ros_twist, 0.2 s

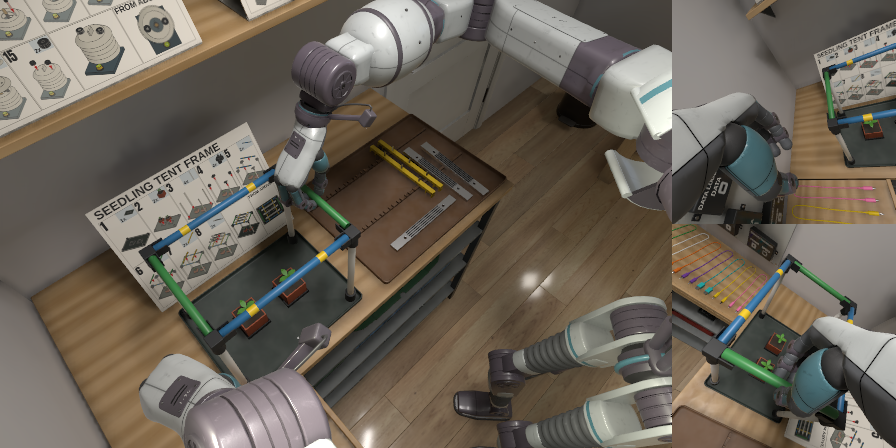R 618 -241 315, -17 -15 -97, 68 70 -23, 9, tips 21 45 153, 33 74 154, 9 74 154. L 698 200 437, 0 0 -100, -94 34 0, 36, tips 21 -30 154, 34 -86 155, 9 -86 154. Base. Camera 532 303 1003, 4 -57 -82, -100 -6 -1

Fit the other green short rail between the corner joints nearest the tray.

right_twist: {linear: {x: -0.001, y: 0.000, z: -0.017}, angular: {x: 0.00, y: 0.00, z: 0.00}}
right_gripper: {position: 0.000}
right_thumb: {thumb_x: 0.000, thumb_y: 0.000, thumb_z: 0.000}
right_index: {index_x: 0.000, index_y: 0.000, index_z: 0.000}
right_middle: {middle_x: 0.000, middle_y: 0.000, middle_z: 0.000}
left_twist: {linear: {x: 0.000, y: 0.000, z: 0.000}, angular: {x: 0.00, y: 0.00, z: 0.00}}
left_gripper: {position: 0.036}
left_thumb: {thumb_x: 0.000, thumb_y: 0.000, thumb_z: 0.000}
left_index: {index_x: 0.000, index_y: 0.000, index_z: 0.000}
left_middle: {middle_x: 0.000, middle_y: 0.000, middle_z: 0.000}
cmd_vel: {linear: {x: 0.000, y: 0.000}, angular: {z: 0.00}}
